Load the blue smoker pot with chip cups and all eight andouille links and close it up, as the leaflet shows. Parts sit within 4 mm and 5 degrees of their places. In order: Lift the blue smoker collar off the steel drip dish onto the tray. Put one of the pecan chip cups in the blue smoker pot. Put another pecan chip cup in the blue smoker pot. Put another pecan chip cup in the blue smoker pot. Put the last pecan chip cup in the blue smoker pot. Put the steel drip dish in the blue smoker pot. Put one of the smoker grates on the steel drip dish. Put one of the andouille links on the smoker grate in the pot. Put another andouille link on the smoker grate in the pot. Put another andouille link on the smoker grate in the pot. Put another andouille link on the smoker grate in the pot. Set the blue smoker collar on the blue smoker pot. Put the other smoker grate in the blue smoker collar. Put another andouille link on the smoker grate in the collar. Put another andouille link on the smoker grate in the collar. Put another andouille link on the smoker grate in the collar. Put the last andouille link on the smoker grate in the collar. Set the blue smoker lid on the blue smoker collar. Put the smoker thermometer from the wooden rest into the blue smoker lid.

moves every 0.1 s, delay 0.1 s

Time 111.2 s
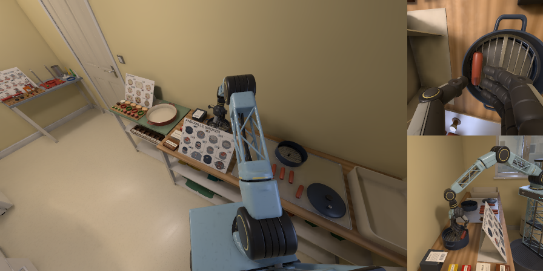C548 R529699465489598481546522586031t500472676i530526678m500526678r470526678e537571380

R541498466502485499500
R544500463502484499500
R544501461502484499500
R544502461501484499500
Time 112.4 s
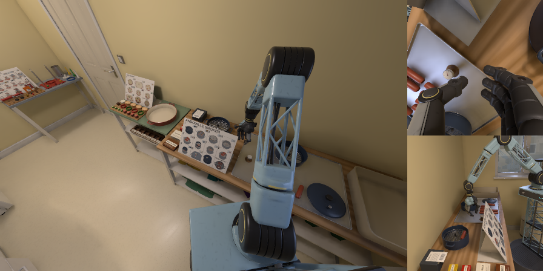C548 R581700422501599488484512598031t500472676i530526678m500526678r470526678e564541359

R544502462502484500500
R544502462502484500500
R545502462502484501500
R545502462502484501500
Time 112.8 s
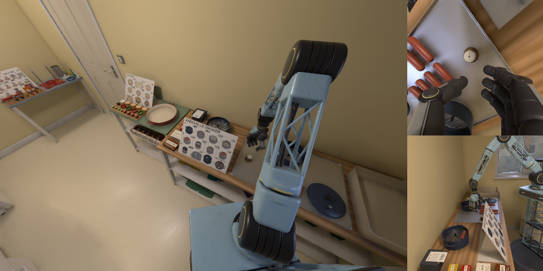C548 R600701406504600491463509592031t500472676i530526678m500526678r470526678e576536351

R545502462502485501500
R545502462501485501500
R545502463501484501500
R545503462502484501500
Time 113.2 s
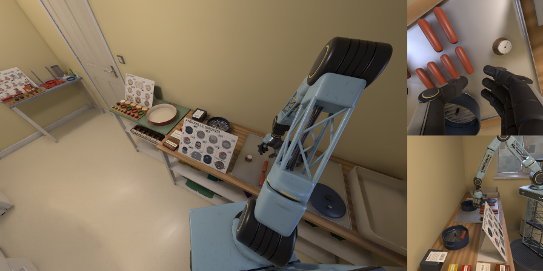C548 R618702391504600495443506582031t500472676i530526678m500526678r470526678e590534341

R544503462502484502500
R544506462501485502500
R544509463501485502500
R543513464502485502500
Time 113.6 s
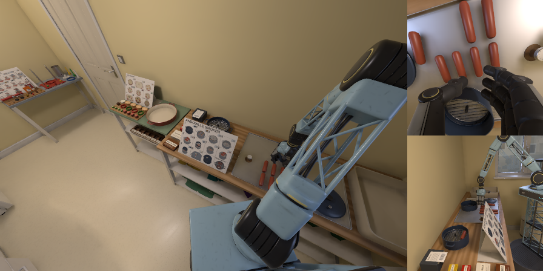C548 R636703376502600498426504567031t500472676i530526678m500526678r470526678e606533328

R542514465502485501500
R535515470501488501500
R526514478501491501500
R514508488500495500500
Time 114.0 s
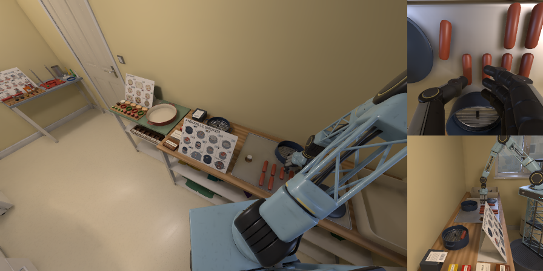C548 R653709362500600500414500551031t500472676i530526678m500526678r470526678e622538317

R505503495500498500500
hold
hold
hold
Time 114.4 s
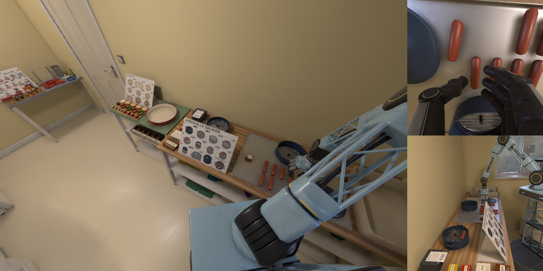C548 R657711359500600500411500546031t500472676i530526678m500526678r470526678e626540314

R501510502t500497500i500503500m500503500r500503500
R502521503t500496500i500504500m500504500r500504500
R502527503
R501525501
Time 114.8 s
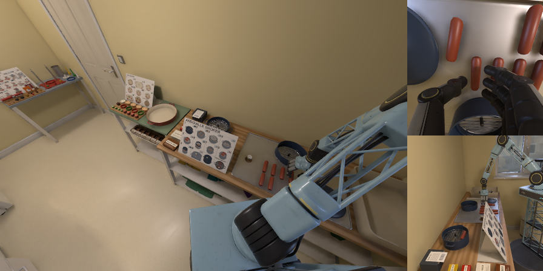C548 R657715359500600500411500547035t500470676i530528678m500528679r470528678e628543316

R500519500
R500513500
R500506500
hold
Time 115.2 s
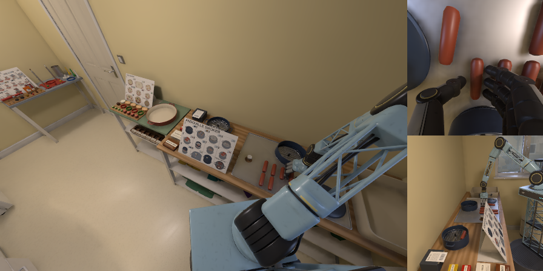C548 R657723360500600500412500547039t500468676i530530678m500530679r470530678e631549320

hold
R500500500
Rt500502500i500498500m500497500r500498500
R500500500t500505500i500494500m500494500r500495500
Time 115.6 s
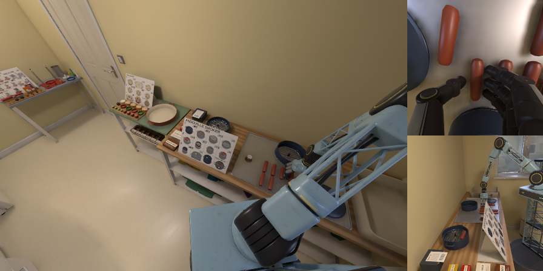C548 R657724359500600500412500547039t500468676i530530678m500530679r470530678e631549320

Rt500505500r500492500
Rt500505500i500494500m500494500r500495500
Rt500505500i500494500m500494500r500495500
Rt500505500r500496500
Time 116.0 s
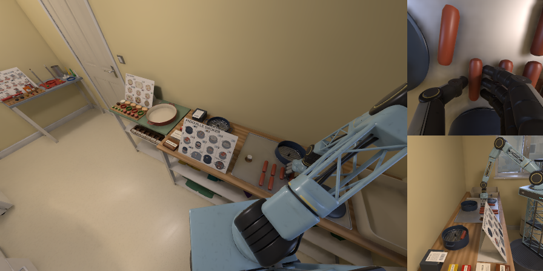C548 R657724360500600500412500547027t500473676i530524678m500523679r470523678e631549320

Rt500502499i500499499m500499499r500499500
Rt500504498i500498498m500498498r500499499
Rt500507497i500497498m500496498r500497498
Rr500497499
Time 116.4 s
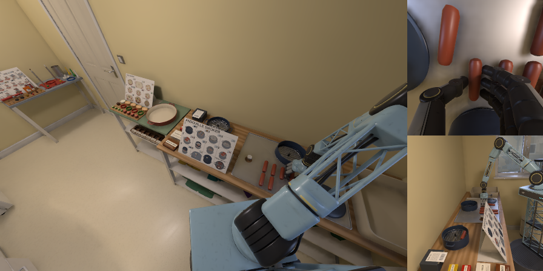C548 R657724360500600500412500547025t500474676i530522678m500522678r470522678e631549320

R500498500t500507498
R500488500
R500476500r500497499
R498466503500499500500
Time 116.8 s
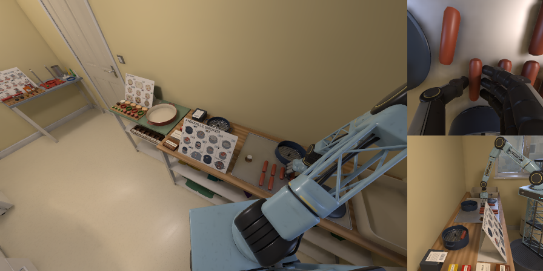C548 R657721359500600500411500547024t500475675i530522678m500522678r470522678e630548319

R494463507500498500500
R485467517500494499500
R475473528499491499500
R466482538499488498500
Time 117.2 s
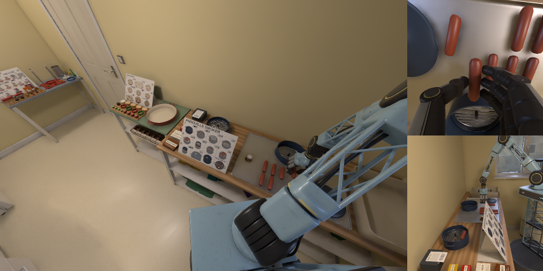C548 R653707364501600500409501541024t500475675i530522678m500522678r470522678e623539315

R462489543499486498500
R460495545499485498500
R460498546499485498500
R460499545499485498500
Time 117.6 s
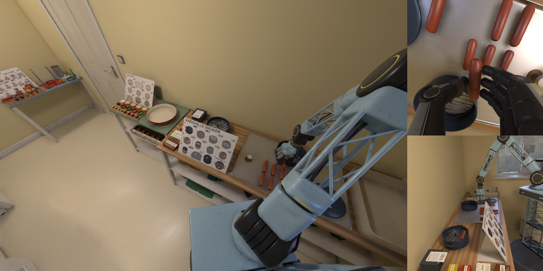C548 R638703381504600499403504523024t500475675i530522678m500522678r470522678e613536324

R460499545500485498500
R461498545501485498500
R460499545501485498500
R460499545500485498500
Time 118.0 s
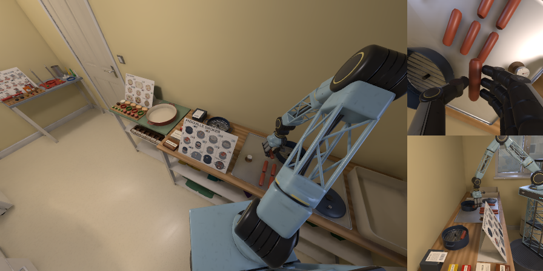C548 R622703400507600500400507502024t500475675i530522678m500522678r470522678e604537336

R460499545500485498500
R461498545501485498500
R461498544501485498500
R460499544501485498500
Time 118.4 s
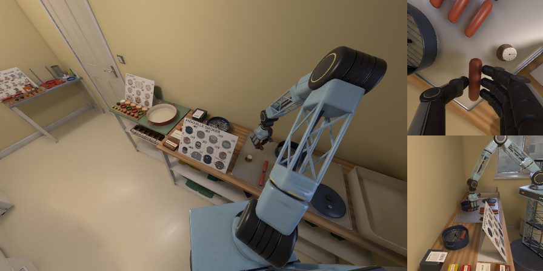C548 R606702418510600502402510481024t500475675i530522678m500522678r470522678e596541346

R459499545501485498500
R460499546502485498500
R461499545502485498500
R460499545502485498500
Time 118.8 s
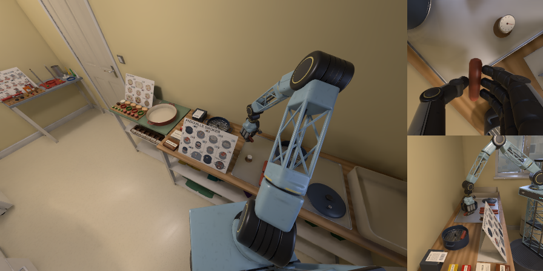C548 R590702436512599505409513461024t500475675i530522678m500522678r470522678e588546355

R460499544501485498500
R460498544502485498500
R461499544502485498500
R460499545502485498500
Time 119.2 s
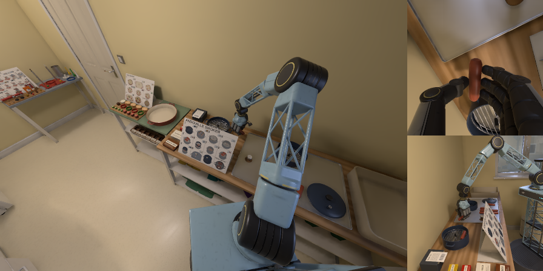C548 R573701455513599509420516443024t500475675i530522678m500522678r470522678e581553364

R460499545502485498500
R460499545502485499500
R461498544503485499500
R462499544503486499500
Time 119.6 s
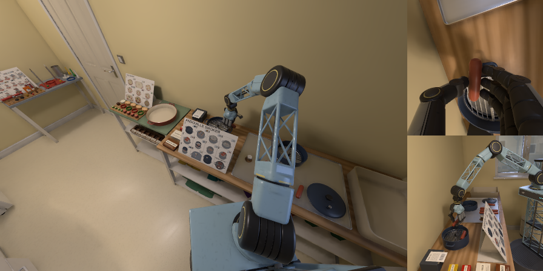C548 R557701473513598514434519427024t500475675i530522678m500522678r470522678e574563373

R462499543503486499500
R468499537502488499500
R475499528502490499500
R486499515
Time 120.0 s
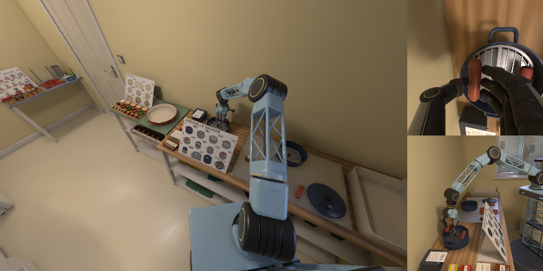C548 R543701489512598518448521417024t500475675i530522678m500522678r470522678e567574381

R495499506502498500500
hold
hold
hold
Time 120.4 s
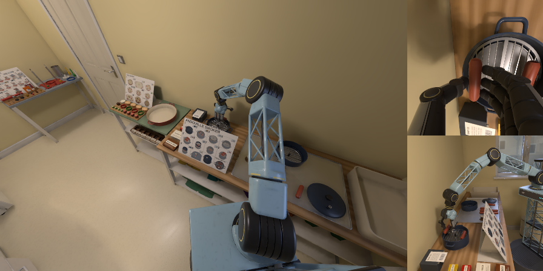C548 R540700492511597520451523416024t500475675i530522678m500522678r470522678e564577382

R500513500
R500525500500501500500
R500529500
R499520500i500497500r500496499
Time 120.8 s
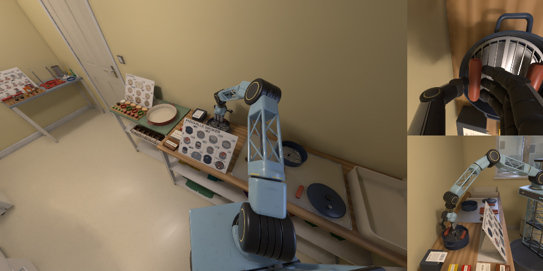C548 R541707492511597520451523416024t500475675i530522678m500522678r470522678e564580383

R500510499
hold
hold
hold
Rt500505498m500497499r500497499
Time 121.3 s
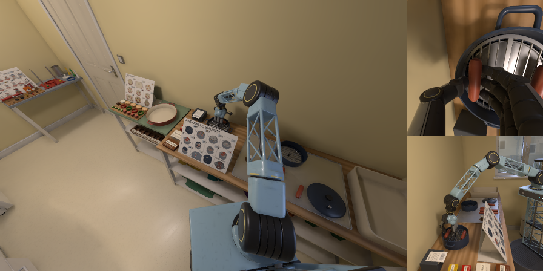C548 R541711492511597520451523416024t500475675i530522678m500522678r470522678e563583385

R500499499t500502500i500499500m500499500r500499500
R499497499t500499500i500501500m500501500r500501500
R499495499
R499487497t500499500i500501500m500501500r500501500
R500480493499501500500i500501500m500501500r500501500
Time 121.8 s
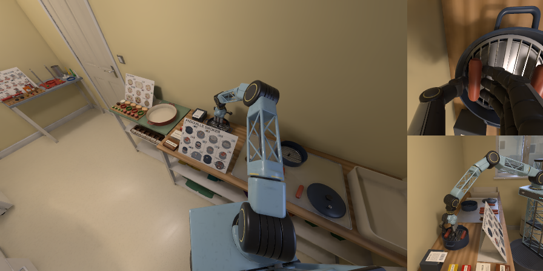C548 R540710492511597520451523416027t500473676i530523679m500523678r470523678e563582385

R505480485499504500500t500498500i500502500m500502500r500502500
R512489476499507500500t500499500i500503500m500503500r500503500
R521495465499511501500t500499500
R527496456498514502500
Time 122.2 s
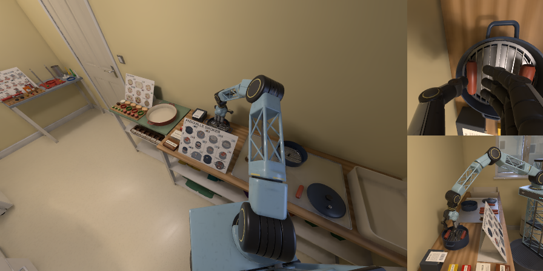C548 R542704486512597519446522419029t500472676i530525679m500525678r470524678e565574381

R531496450497516502500
R532497449497516502500
R533497450497516501500
R533497450498517502500
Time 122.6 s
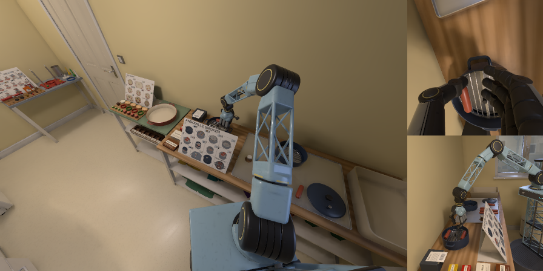C548 R554702467513598514430519431031t500472676i530526679m500526678r470526678e570560372

R533499450498517502500
R533500450497517502500
R534502450497516502500
R533503450498516502500
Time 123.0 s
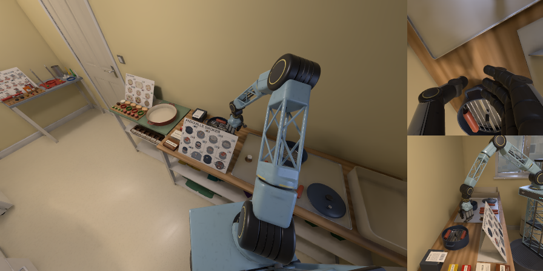C548 R568702447513599509415516449031t500472676i530526679m500526678r470526678e574549363

R534504450498516502500
R532504450498516502500
R533505450498517503500
R532505450499517503500
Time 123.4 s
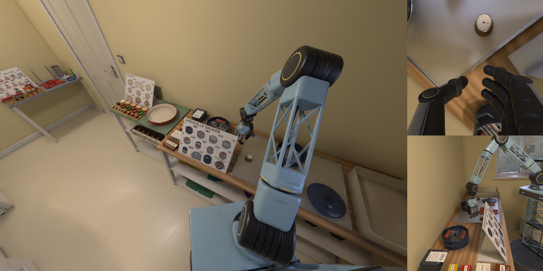C548 R581704426512599504406512469031t500472676i530526679m500526678r470526678e580542355

R532506449499517502500
R531505449499516502500
R530505448499516502500
R530505448499516503500
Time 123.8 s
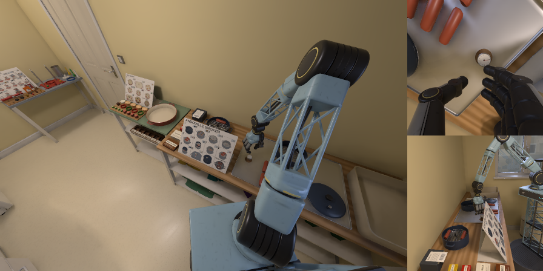C548 R594706406509600501401509492031t500472676i530526679m500526678r470526678e586537347

R529505447499516503500
R528505447500517503500
R527505446500516502500
R526505446500516502500
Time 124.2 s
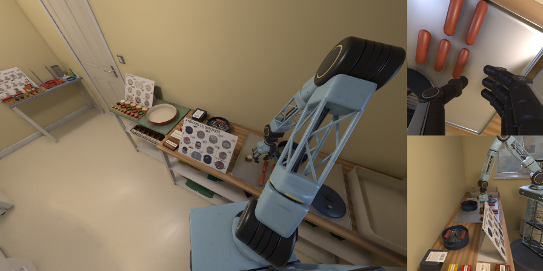C548 R606708384505600500401505515031t500472676i530526679m500526678r470526678e594533338

R525506446500516502500
R523505447500516502500
R518504454500514502500
R513503464500510501500
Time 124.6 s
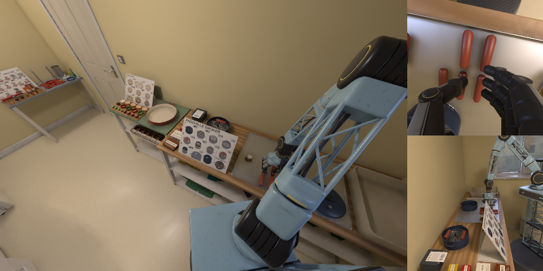C548 R616710362501600500407501537031t500472676i530526679m500526678r470526678e602531329

R507502480500505501500
R503501493500502500500
hold
hold
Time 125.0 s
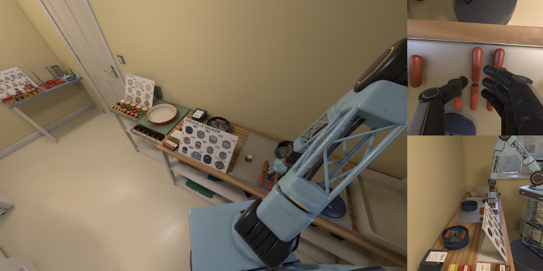C548 R620711353500600500411500546031t500472676i530526679m500526678r470526678e607531324

hold
R500510500t500497500i500503500m500503500r500503500
R500521500t500496500i500504500m500504500r500504500
R500527500t500496500
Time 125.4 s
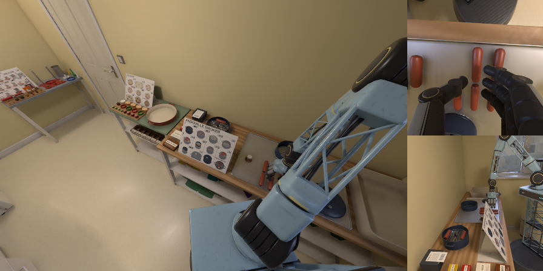C548 R620712353500600500411500546032t500472676i530527679m500527678r470526678e607532325

R501524500
R500518500
R500513500
R499507500
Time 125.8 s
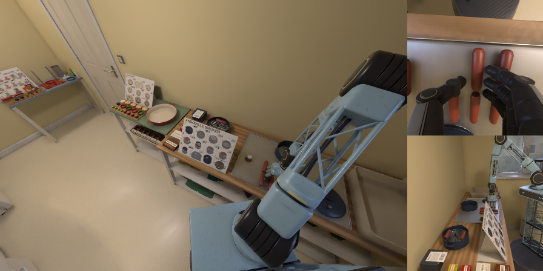C548 R620722353500600500411500546039t500468676i530530679m500530678r470530678e610540333

hold
Ri500500499
R500500500
hold
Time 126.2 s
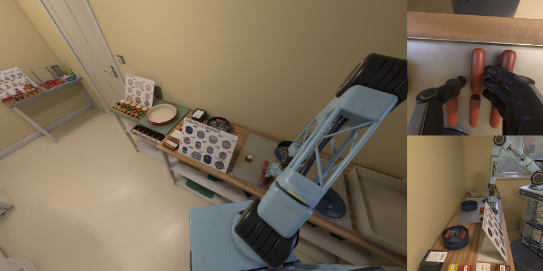C548 R620724353500600500411500546039t500468676i530530678m500530678r470530678e610541335

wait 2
Rt500504500i500497500m500496500r500497500
Rt500507500i500494500m500495500r500493500
Ri500491500m500495500r500494500
Rt500505500i500496500m500494500r500495500
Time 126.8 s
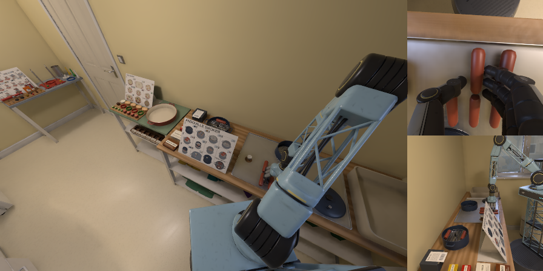C548 R620724353500600500411500546034t500471676i530527678m500527678r470527678e610541335

Rt500505500i500496500m500495500r500495500
Rt500501500i500500501m500499500r500499500
Rt500503499i500498500m500499499r500499500
Rt500506498i500497499m500497499r500499499
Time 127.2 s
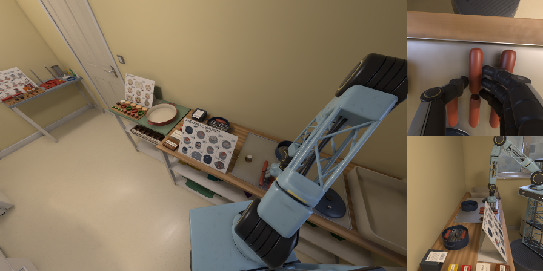C548 R620724353500600500411500546026t500475676i530523678m500523679r470522678e610541335

R500494500t500507497i500496498m500496498r500498499
R500484500t500508497i500495498m500494498r500497499
R500472501t500507498
R499464503500499500500
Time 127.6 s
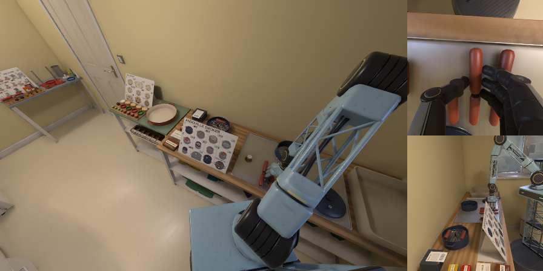C548 R620721352500600500411500546024t500476675i530522678m500523678r470521677e609539333

R495463511500497501500
R488469523501493502500
R482477535501489502500
R478485545501486503500
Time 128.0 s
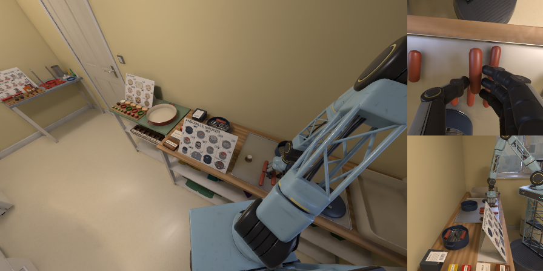C548 R618707357500600501409499542024t500477675i530522678m500523678r470520677e605529322

R474491549501485503500
R473496550501484504500
R471498550501484503500
R470499550501484503500
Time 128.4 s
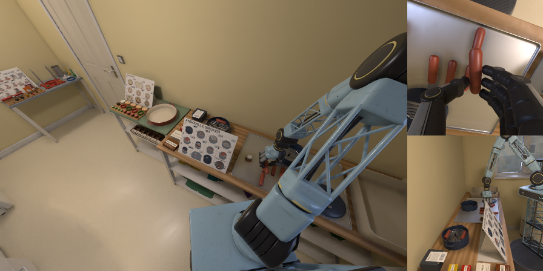C548 R608703376496600501403496522024t500477675i530522678m500523678r470520677e604530325

R470499550501484503500
R470499549500484504500
R469499549500484504500
R467499548500484503500
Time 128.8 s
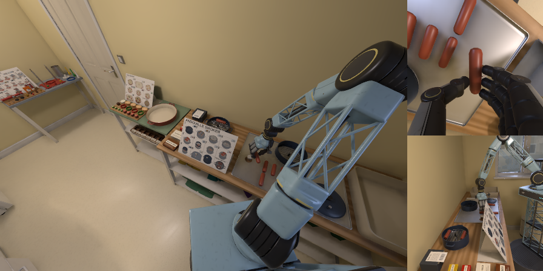C548 R595702396492600499400492500024t500477675i530522678m500523678r470520677e605536334

R466499547501483503500
R466499547500483503500
R467499546500484503500
R465499547500484503500
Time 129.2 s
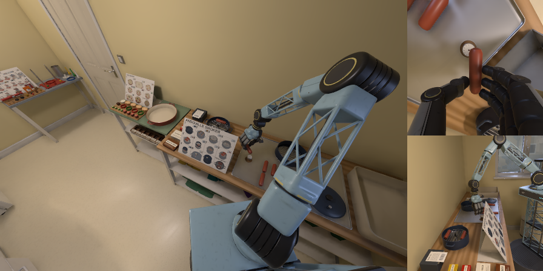C548 R582702415488599496404487477024t500477675i530522678m500523678r470520677e605545345

R464499545500484503500
R464499545499484503500
R463499545499484503500
R462499544499484503500
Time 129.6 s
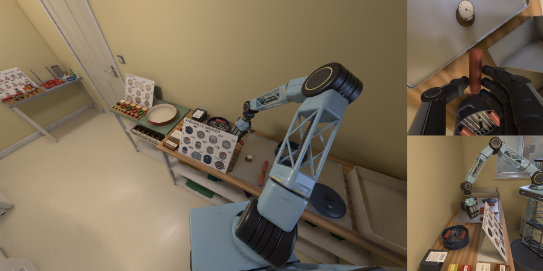C548 R567701434485599492412483456024t500477675i530522678m500523678r470520677e602557357

R461499543499484503500
R461500543499484503500
R460500543499484502500
R460499541499485502500
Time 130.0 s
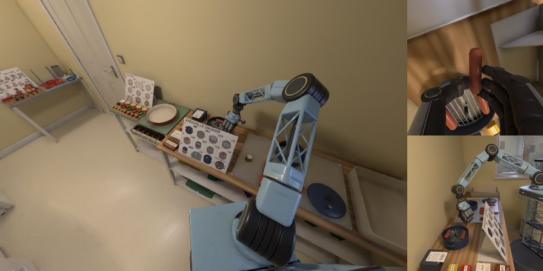C548 R551701451483598486425478437024t500477675i530522678m500523678r470520677e595571370

R459498541499485502500
R460499540498485502500
R463500536498486501500
R468500529499488501500
